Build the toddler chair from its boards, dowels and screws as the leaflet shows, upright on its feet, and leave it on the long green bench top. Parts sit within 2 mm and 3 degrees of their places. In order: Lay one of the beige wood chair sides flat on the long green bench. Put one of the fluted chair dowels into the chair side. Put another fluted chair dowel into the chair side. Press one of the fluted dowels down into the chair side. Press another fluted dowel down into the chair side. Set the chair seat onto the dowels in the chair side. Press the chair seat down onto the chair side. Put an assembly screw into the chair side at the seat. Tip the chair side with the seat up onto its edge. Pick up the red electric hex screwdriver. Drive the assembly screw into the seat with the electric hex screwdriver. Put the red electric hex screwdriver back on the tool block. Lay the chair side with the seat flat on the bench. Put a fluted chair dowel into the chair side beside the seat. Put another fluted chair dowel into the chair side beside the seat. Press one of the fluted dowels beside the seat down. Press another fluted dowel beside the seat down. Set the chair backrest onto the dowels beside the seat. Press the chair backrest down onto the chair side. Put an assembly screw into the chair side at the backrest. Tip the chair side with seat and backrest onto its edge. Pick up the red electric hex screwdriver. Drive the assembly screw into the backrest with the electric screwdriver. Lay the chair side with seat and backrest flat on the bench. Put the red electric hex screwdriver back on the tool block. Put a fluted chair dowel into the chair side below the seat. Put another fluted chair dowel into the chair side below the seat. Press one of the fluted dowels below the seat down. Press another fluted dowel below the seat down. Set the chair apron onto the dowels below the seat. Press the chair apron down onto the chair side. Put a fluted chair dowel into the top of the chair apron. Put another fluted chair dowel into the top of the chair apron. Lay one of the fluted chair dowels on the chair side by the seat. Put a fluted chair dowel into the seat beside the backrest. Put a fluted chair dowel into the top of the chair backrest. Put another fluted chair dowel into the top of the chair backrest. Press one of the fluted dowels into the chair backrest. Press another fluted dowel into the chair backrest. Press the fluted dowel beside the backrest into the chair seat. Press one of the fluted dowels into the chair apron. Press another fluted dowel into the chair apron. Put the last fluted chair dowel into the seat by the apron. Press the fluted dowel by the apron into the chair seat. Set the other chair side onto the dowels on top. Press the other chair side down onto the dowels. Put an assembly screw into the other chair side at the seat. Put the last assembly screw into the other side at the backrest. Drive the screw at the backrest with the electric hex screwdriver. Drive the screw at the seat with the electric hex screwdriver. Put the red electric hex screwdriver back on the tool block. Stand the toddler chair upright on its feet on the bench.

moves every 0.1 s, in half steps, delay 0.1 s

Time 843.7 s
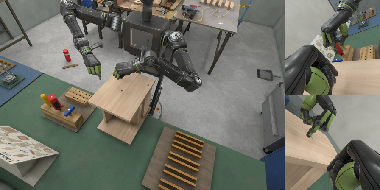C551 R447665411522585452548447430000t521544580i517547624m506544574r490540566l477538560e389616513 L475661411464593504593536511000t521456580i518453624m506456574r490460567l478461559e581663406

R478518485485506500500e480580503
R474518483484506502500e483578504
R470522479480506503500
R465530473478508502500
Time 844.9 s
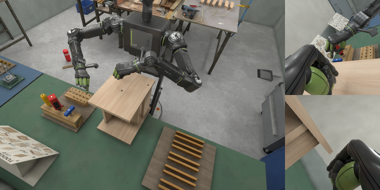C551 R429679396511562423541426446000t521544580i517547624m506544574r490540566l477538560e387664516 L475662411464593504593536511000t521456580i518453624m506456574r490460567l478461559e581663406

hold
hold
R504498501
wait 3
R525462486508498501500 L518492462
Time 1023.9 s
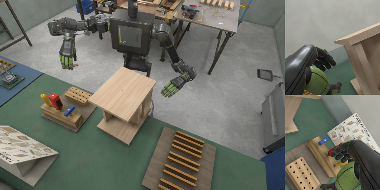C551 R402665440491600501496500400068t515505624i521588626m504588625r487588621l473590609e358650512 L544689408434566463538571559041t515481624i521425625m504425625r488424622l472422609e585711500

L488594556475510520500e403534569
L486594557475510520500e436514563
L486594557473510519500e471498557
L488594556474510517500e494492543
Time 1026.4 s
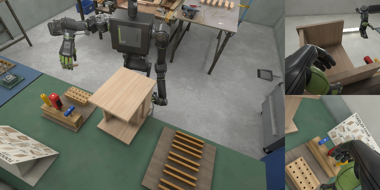C551 R402665440491600501496500400068t515505624i521588626m504588625r487588621l473590609e358650512 L514744433409500457500600500042t515481624i521425625m504425625r488424622l472422609e551722505

L454492458
L455498473
L454498480
L458498481
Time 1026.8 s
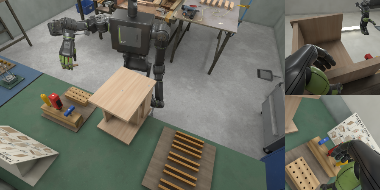C551 R402665440491600501496500400068t515505624i521588626m504588625r487588621l473590609e358650512 L505743425410500457500600500042t515481624i521425625m504425625r488424622l472422609e546722500

L475498488
hold
hold
Lt500495500i500505500m500505500r500505500l500506500
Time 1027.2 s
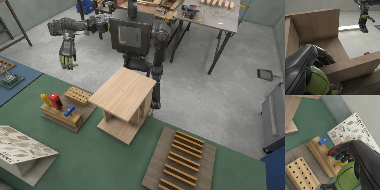C551 R402665440491600501496500400068t515505624i521588626m504588625r487588621l473590609e358650512 L499743422410500457500600500042t515481624i521425625m504425625r488424622l472422609e542722497

hold
Lt500495500i500505500m500505500r500505500l500505500
Lt500496500i500505500m500505500r500505500l500505500
Lt500496500i500505500m500505500r500505500l500505500
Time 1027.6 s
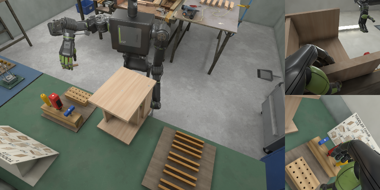C551 R402665440491600501496500400068t515505624i521588626m504588625r487588621l473590609e358650512 L499743423410500457500600500031t515476624i521430625m504430625r488430622l472428609e542722497

Lt500496500i500505500m500505500r500505500l500505500
Lt500496500i500505500m500505500r500505500l500505500
Lt500496500i500505500m500505500r500505500l500505500
Lt500496500i500505500m500505500r500505500l500505500
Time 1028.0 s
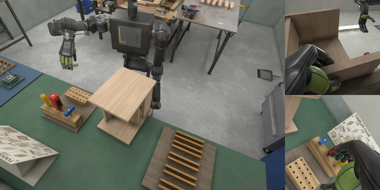C551 R402665440491600501496500400068t515505624i521588626m504588625r487588621l473590609e358650512 L499743423410500457500600500020t515472624i521437626m504437625r488436622l472435609e542722497

Lt500501500i500506500m500505500r500505500l501505500
Li500506500m500505500r500505500l501505500
Lt501490497i500505498m500502498r500506500l500505500
Lt503468488i499514494m500506496r500503499
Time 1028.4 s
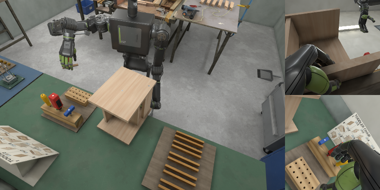C551 R402665441491600501496500400068t515505624i521588626m504588625r487588621l473590609e358650512 L499743423410500457500600500016t515472625i521442626m504442626r488442622l473442609e542722497

Lt507452474i499523488m500511494r500506497l500503499
Lt508449469i499526486m501513494r501509496l501504499
Li499527486m501514494r501508497l502504499
hold
hold
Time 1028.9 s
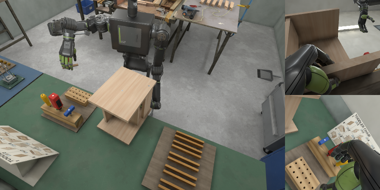C551 R402665440491600501496500400068t515505624i521588626m504588625r487588621l473590609e358650512 L499743423410500457500600500011t515469624i521443625m504442625r488442622l472443609e542722497

hold
hold
L502496501
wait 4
L502496501
hold
hold
L499466497510500496500
L499434491522500489500e514500572
L495406485526500489500e527496573
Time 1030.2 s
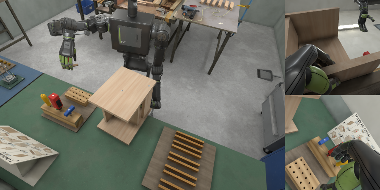C551 R402665440491600501496501400068t515505624i521588626m504588625r487588621l473590609e358650512 L499742422410505457503600504011t515472624i521446624m504445624r488444621l473444609e543722500

L493394480529498488500
L491388475530498484500
L489390470530498484500
L486396464529498486500
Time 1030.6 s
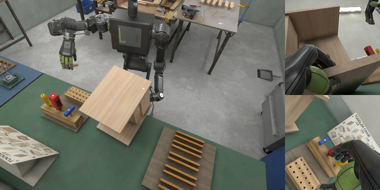C551 R402665441491600501496500400068t515505624i521588626m504588625r487588621l473590609e358650512 L497724419412525461516595526011t515473625i521447624m504446624r488445621l473445609e549721513

L484406459532498485500
L482414454529498486500
L482424454527496487500
L481432451529496488500i498525486m501512493r501506497l500502500e549476399
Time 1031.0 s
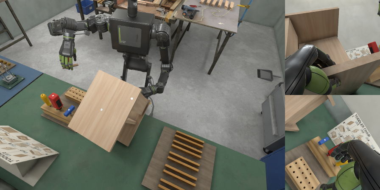C551 R402665441491600501496500400068t515505624i521588626m504588625r487588621l473590609e358650512 L492705411416545470528584546011t515471624i521446624m504445624r488445621l473445609e566719503

L475436445529498486500
L471440437532498485500
L469446432535496482500
L466456428535496482500i498527485l500503499
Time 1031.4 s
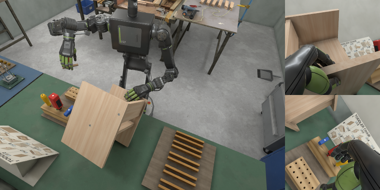C551 R402665440491600501496500400068t515505624i521588626m504588625r487588621l473590609e358650512 L486692400423560481537568563011t516470624i521444625m505444624r488444621l473445609e570714479

L464466423535496482500
L464476423535498482500t506450470i498528484m500514492
L464488423533498481500
L466496428533498481500
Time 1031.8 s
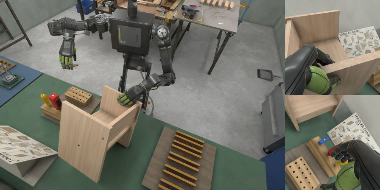C551 R402665441491600501496500400068t515505624i521588626m504588625r487588621l473590609e358650512 L478681385432573496545546577011t516469624i521443625m506443625r488443621l473444610e559704453

L469502433533496483500
L471508439530496484500t506450469i498527485m497513493r500506497
L477514450526496484500e458444459
L483518461522496487500e471448469
